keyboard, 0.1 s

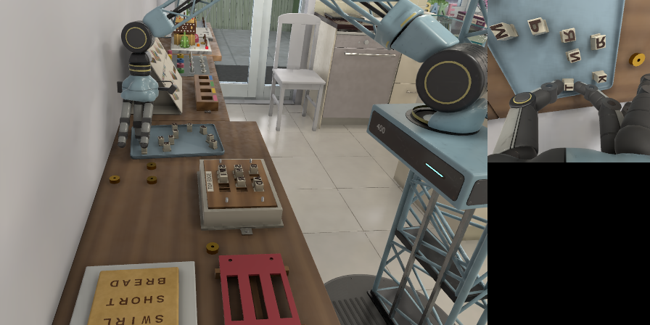R -271 509 1066, 0 99 -12, 3 -12 -99, 16, tips 0 -21 176, 30 124 157, 0 19 178, -30 121 160. Base. Camera 545, 3 48 87, 100 -7 0

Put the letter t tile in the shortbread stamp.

> r1 x16 index 0 -1 1 ring 0 -2 2
